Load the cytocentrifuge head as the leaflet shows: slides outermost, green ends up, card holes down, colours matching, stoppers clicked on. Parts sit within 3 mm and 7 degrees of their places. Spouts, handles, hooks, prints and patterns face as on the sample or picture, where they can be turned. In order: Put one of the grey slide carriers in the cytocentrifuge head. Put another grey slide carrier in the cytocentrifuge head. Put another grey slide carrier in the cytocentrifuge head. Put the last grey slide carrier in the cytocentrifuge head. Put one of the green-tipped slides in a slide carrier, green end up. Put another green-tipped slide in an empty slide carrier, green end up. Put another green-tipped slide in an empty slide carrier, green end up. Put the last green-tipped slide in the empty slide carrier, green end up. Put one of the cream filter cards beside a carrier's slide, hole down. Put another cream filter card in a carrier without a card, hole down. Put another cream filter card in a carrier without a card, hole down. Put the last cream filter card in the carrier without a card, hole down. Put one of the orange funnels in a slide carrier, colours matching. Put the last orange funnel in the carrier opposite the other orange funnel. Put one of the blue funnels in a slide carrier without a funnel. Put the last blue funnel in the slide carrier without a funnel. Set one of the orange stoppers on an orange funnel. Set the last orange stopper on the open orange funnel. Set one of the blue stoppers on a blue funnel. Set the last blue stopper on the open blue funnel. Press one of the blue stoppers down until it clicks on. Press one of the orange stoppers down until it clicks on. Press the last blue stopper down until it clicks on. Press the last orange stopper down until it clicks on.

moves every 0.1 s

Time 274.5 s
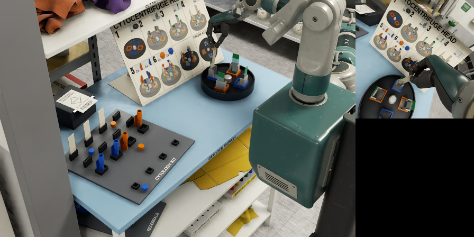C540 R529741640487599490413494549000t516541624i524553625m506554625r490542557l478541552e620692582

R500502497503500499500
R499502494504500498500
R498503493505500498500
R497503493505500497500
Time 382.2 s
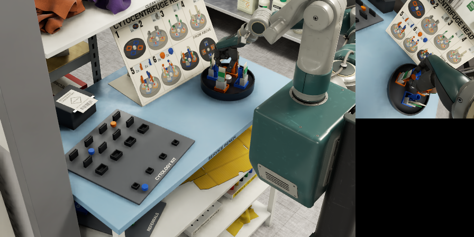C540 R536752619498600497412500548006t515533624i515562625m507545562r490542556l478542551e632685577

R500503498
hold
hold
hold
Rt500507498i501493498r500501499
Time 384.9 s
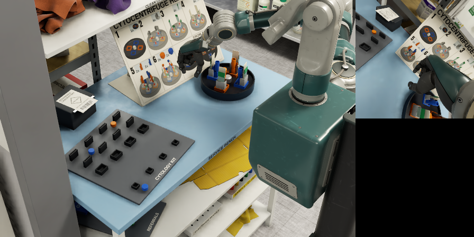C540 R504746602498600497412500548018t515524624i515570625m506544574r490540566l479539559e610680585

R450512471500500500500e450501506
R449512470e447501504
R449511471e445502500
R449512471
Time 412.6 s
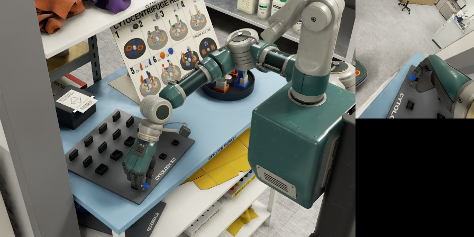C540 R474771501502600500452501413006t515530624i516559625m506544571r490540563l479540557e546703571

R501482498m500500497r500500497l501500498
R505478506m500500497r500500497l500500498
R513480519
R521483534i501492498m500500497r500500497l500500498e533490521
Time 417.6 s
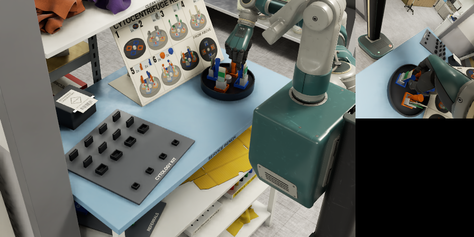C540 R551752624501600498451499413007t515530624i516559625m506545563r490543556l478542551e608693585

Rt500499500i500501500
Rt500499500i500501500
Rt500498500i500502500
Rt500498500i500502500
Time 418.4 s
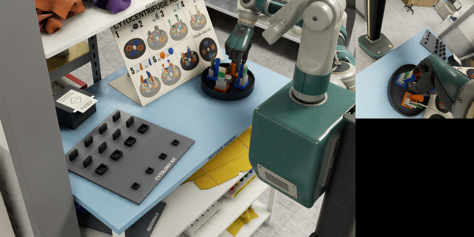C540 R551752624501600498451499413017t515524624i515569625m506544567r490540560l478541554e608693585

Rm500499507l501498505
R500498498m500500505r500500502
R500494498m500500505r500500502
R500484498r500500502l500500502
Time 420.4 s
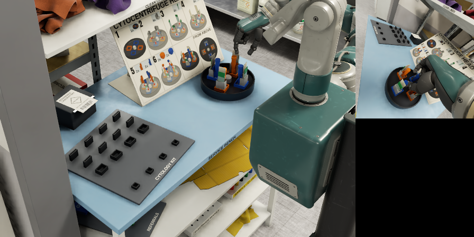C540 R552739625481597484404479481018t515524624i515570625m507543574r490540566l478539560e633689576

R499508498
R500506498
hold
hold
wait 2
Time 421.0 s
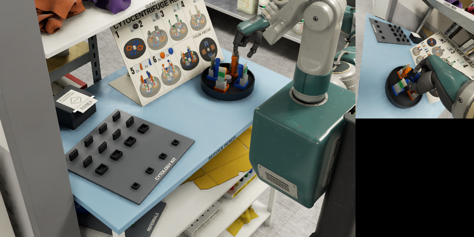C540 R552741624481597485404479482018t515524624i515570625m507543574r490540566l478539560e634689576

hold
hold
R500498498
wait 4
Rt515505501i500508501m499500505r500500502
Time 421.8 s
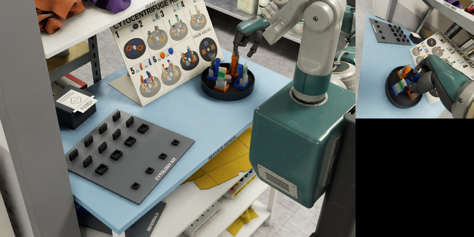C540 R552741624481597485404479482018t515524624i515570625m507543574r490540566l478539560e634689576

Rt540525492i501536497m498511532r500500517l501499506
Rt549545477i504556485m496554551r497527548l497508530
Rt534558461i510557473m497598527r493578545l487543543
Rt501558456i508533480m500595492r493597514l478575522
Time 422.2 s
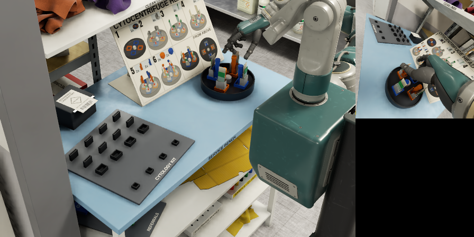C540 R552741624481597485404479482030t569566603i519625612m502597627r487569616l475549593e634689576

Rt487538471i507514489m502555476r496574483l484572494
Rt490516488i503506494m502512491r500524488l495532489
Rt499498502i498493507m500492506r500504497l500509493
Rt498485510i491464524m499455521r501475514l501494505
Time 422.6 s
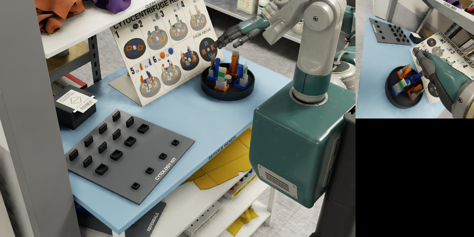C540 R552741624481597485404479482026t559602576i525639602m504646609r483637605l459615592e634689576

Rt488472513i491430527m500413502r504432510l506465512
Rt476461507i495426515m502410464r507409476l515430494
Rt468460496i500446501m503445454r506434450l516434465
Rt476470493r503473457l505463460
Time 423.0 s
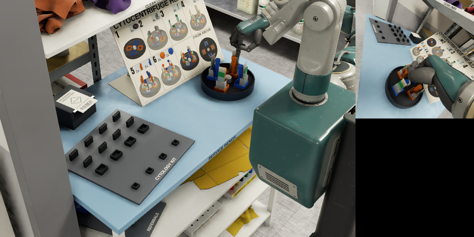C540 R552741624481597485404479482000t536562586i516559627m506545587r489543588l472546587e634689576

Rt486483494m500497491r501496482l504492476
Rt496495497i501495499m500499494r500499494l503500493
R500500498t498497499i500497499m500500495r500501496l501501496
R500505498r500501497
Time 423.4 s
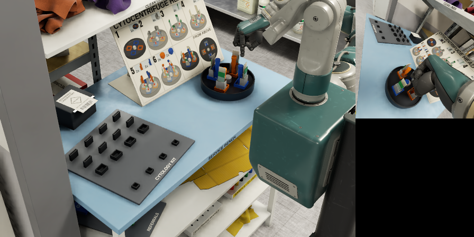C540 R552741624481597485404479482000t523545581i517549625m506543576r490540568l477538562e634689576

R500511498
R500516499500500501500
R500517499
R500515498
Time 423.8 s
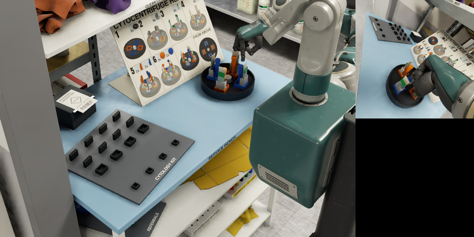C540 R552746624480597485404478482000t521544581i517547624m506543575r490540566l477539560e633691576

R500513498
R500512498
R500514498
R500516498e494502504
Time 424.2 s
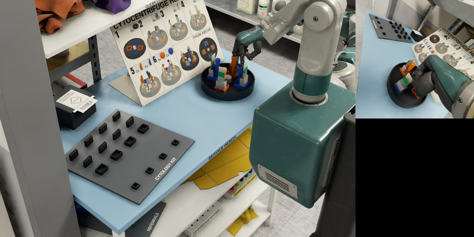C540 R551751624479597485404477482000t521544581i517547624m506543575r490540566l477539560e632692577

R502521499
R502522499i500502501
hold
Ri499503501
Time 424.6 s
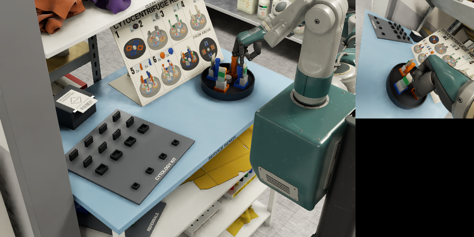C540 R551751624478596485405475482000t521544581i517547624m506543575r490540566l477539560e632691577

hold
hold
hold
R502513499
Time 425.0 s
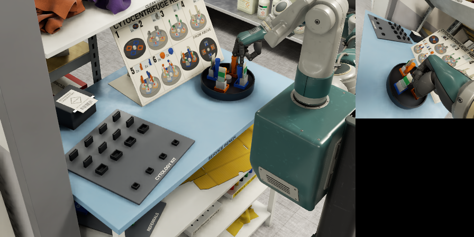C540 R551751624477596485405475482000t521544581i517548625m506543575r490540566l477539560e632692577

R501504499i500501500
R501497499
R500491498
R500488497i500498499
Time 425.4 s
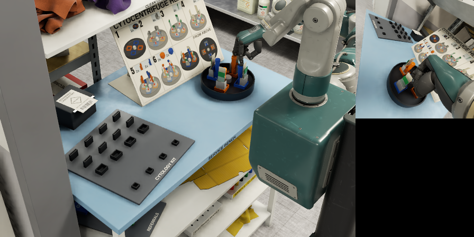C540 R552750625480597484404477482000t521544581i517549625m506543575r490540566l477539560e632691577

R499485497i500497499
R498486503
R495487512
R491493525
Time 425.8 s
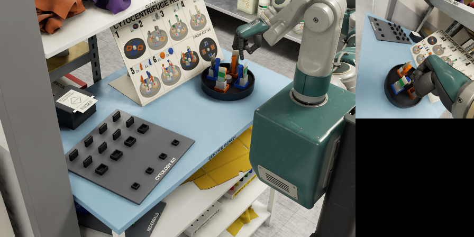C540 R551745627480597485404478482000t521544581i518546624m506543575r490540566l477539560e631690578

R489499533
R490507529
R493512518
R498513507
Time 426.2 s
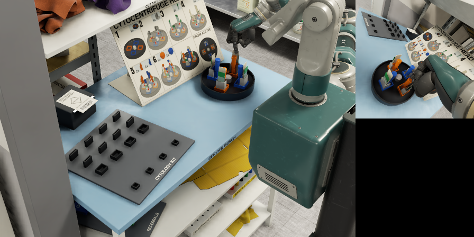C540 R547747639480597485404478481000t521544581i518546624m506543575r490540566l477539560e618693583

R500511501
R501512499
R499515498
R499517498
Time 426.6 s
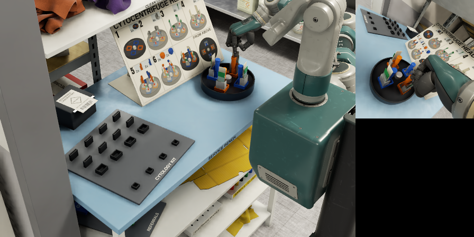C540 R547750639479597485404477482000t521544581i518545623m506543575r490540566l477539560e615695583

R501523498
R503523499
Ri499505502
hold
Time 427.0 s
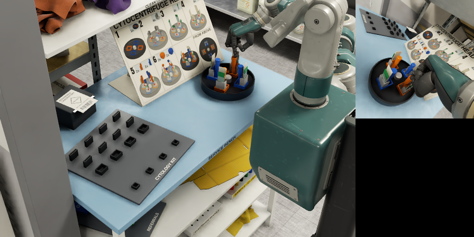C540 R546751639478596486405475482000t521544581i518542622m506543575r490540566l477539560e614696584

Ri499506503
hold
Ri499507503
Ri499507503
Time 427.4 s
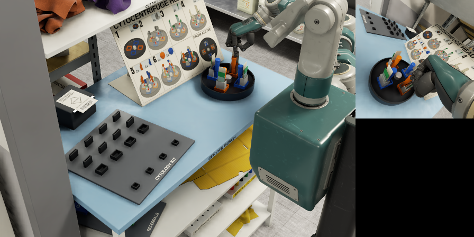C540 R547751639478596485405475482000t521544581i518543623m506543575r490540566l477539560e614696584

R501519498i498509503
R500510498i498510503
R499501498
R499495498i498509502
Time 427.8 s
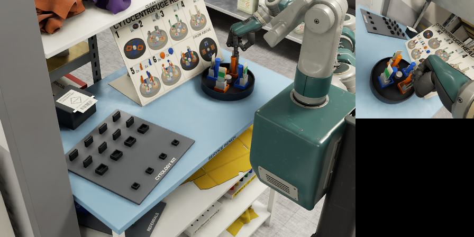C540 R547751640480597485404477482000t521544581i517548625m506543575r490540566l477539560e615696583

R499489497i499508502
R500486496
R497485495i500501500
R490486494i500497499
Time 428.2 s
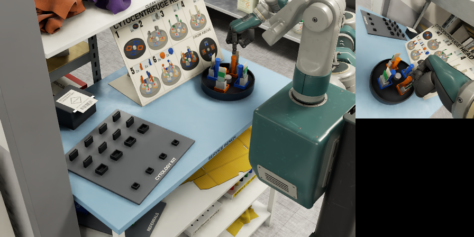C540 R547747639481597485404478482000t521544581i517551625m506543575r490540566l477539560e617694583

R479489492i500497499e492495502
R467495489i500501500e486496504
R465503489i500501501
R473510490
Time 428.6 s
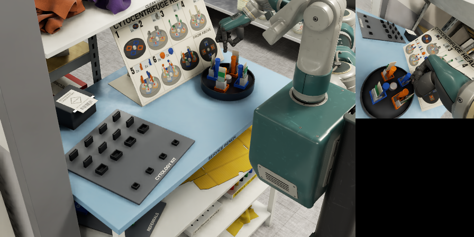C540 R536745636481597485404478481000t521544581i517547624m506543575r490540566l477539560e613693584

R486513494
R495512496
R499512498i500499500
R500513498
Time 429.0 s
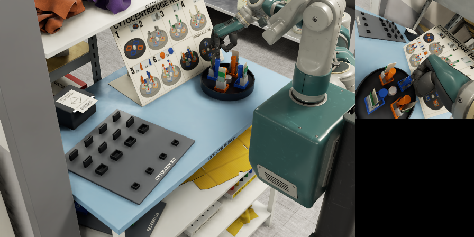C540 R532750635480597485404478482000t521544581i517548625m506543575r490540566l477539560e611695584

R500516498i499500500
R501520498i500501500
R502523499i500503501
hold
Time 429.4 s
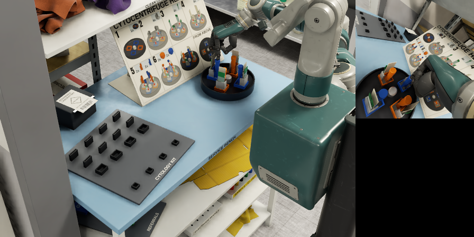C540 R531751635478596486405475482000t521543581i518545624m506543575r490540566l477539560e609696585

Ri500501501
Ri499502501
Ri499503501
hold
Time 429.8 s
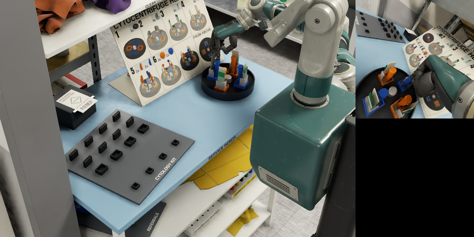C540 R531751635477596485405475482000t521544581i517546624m506543575r490540566l477539560e609697585

Ri499504501
R501521499
R501514499i499504501
R501505499i499503501
R501497498
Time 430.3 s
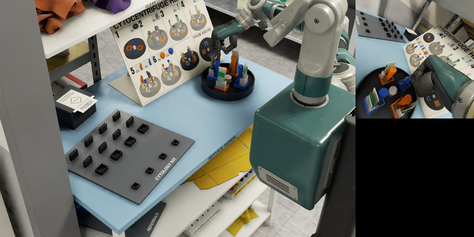C540 R532751635478596485405476482000t521544581i517547624m506543575r490540566l477539560e609696585

R501491498i499504501
R500487497
R501485496i500502501
R503486490
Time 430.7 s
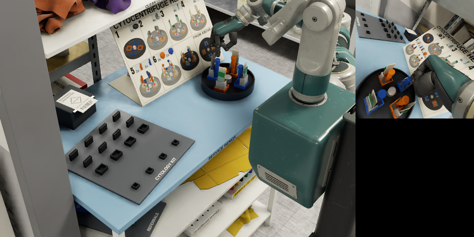C540 R532747635480597485404478481000t521544581i517548624m506543575r490540566l477539560e611695584

R505488483i500501500
R508492472i500499500e529491492
R511498464
R510506467
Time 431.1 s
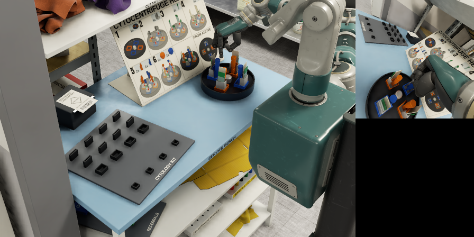C540 R535744626481597485404478482000t521544581i517548625m506543575r490540566l477539560e622691581

R507512476
R502514488
R500513495
R500513499
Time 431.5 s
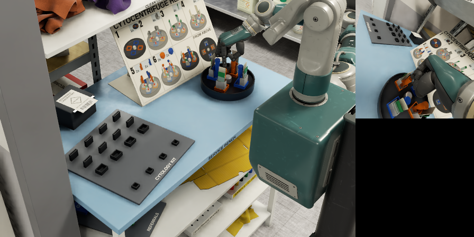C540 R536749619480597485404478482000t521544581i517548625m506543575r490540566l477539560e627692580

R500515499
R501518498
R502523498
R502524499
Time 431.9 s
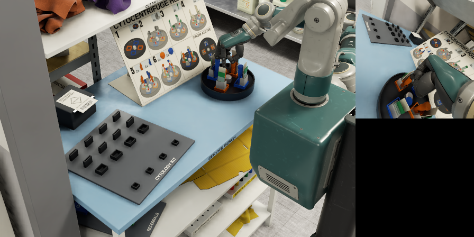C540 R536751619478596485405475482000t521544581i518547624m506543575r490540566l477539560e626693580

hold
hold
R503527499i499502501
R503529499i499503501
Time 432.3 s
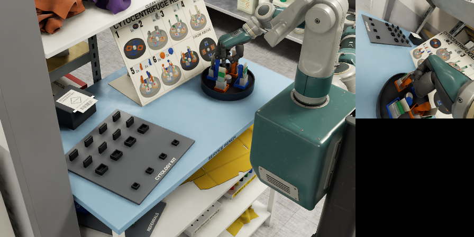C540 R536751620477596485405475482000t521544581i518546624m506543575r490540566l477539560e625694580

hold
R502529499
Ri499504501
hold
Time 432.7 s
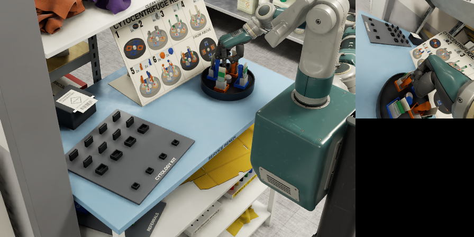C540 R536751620477596485405474482000t521544581i517546624m506543575r490540566l477539560e625694580

hold
R503517498
R503507498
R502498499i499505502
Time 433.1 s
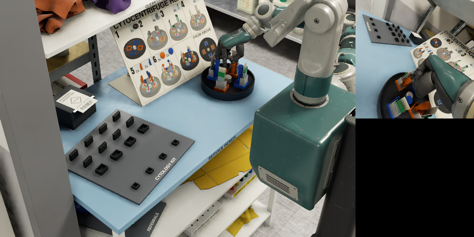C540 R536751620479597485405476482000t521544581i517547624m506543575r490540566l477539560e626694580

R501491498i499505502
R500488497i499503501
R499487496i500499500
R500491497i500497499
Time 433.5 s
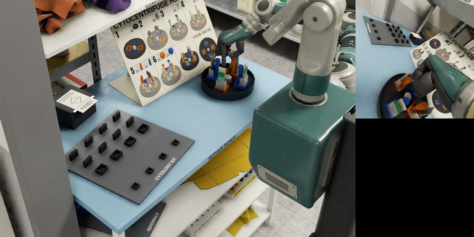C540 R536747620480597485404478482000t521544581i517550625m506543575r490540566l477539560e627692579

hold
hold
Ri500499500
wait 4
R500501498
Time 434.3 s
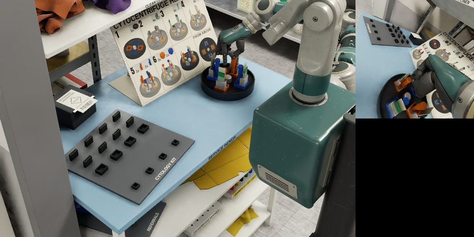C540 R536746620480597485404478482000t521544581i517547624m506543575r490540566l477539560e627692579

hold
hold
hold
R500503497
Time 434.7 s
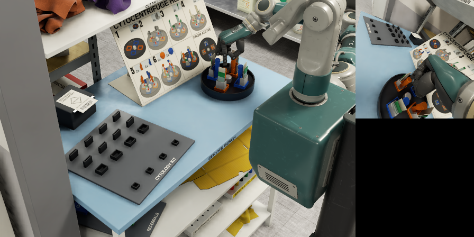C540 R536747620480597485404478482000t521544581i517547624m506543575r490540566l477539560e627692579

R500506496
R500508496e498499501
R500508498
R500510499
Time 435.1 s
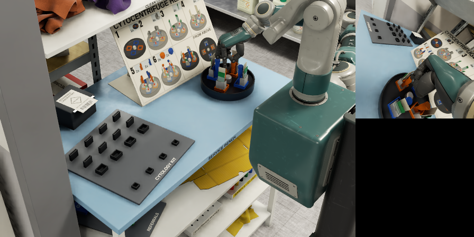C540 R536750619480597485404478482000t521544581i517547624m506543575r490540566l477539560e627692579

R500515499
R501519498
R501525498i500502501
R502526498
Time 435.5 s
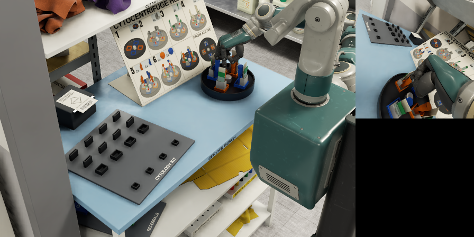C540 R536751619477596486405475482000t521544581i518545624m506543575r490540566l477539560e626693580

hold
Ri499504501
hold
hold
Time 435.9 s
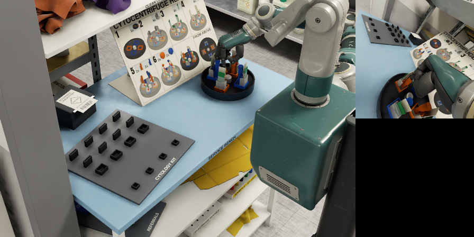C540 R536751619477596485405474482000t521544581i518546624m506543575r490540566l477539560e626693580

Ri499504502
Ri499506502
R503521498i499505502
R502511498
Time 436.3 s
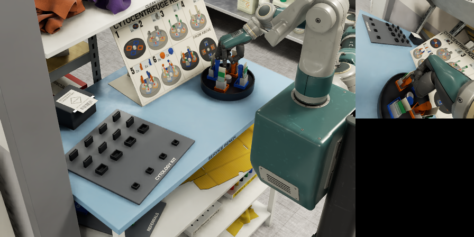C540 R536751619477596485405475482000t521544581i517547624m506543575r490540566l477539560e626693580

R501502498i499505502
R500496497i499503501
R500486497i500502500
R502473497i500501500
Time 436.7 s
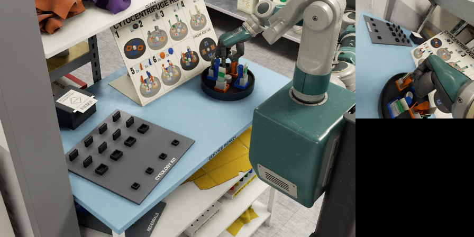C540 R536748619480597485404478482000t521544581i517550625m506543575r490540566l477539560e627692579

R510463496i500498500
R522459496i501496499
R534460496i500497499
R544467497i500499500
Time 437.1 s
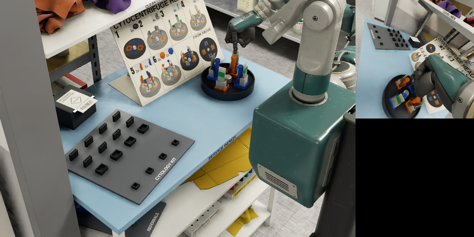C540 R546732618480597485404478482000t521544581i517546624m506543575r490540566l477539560e634688576

R549477496
R550485496
R543490496
R533494496
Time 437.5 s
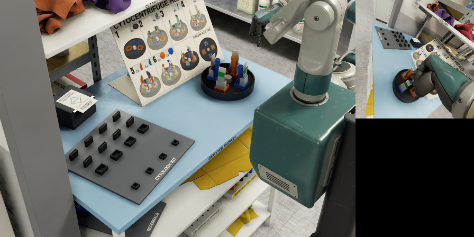C540 R565727617480597485404477482000t521544581i517548624m506543575r490540566l477539560e646686568

R519497497
R508499498
hold
hold
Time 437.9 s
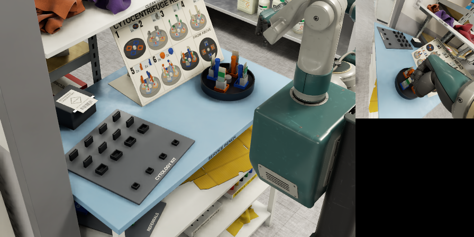C540 R568726617480597485404478482000t521544581i517548624m506543575r490540566l477539560e648685566

Ri500501500
Rt499501508i499509503m500500504r500500501
Rt498492529i499528505m499505522r500498513l501498505
Rt495468541i500544502m498528543r499508537l501500525
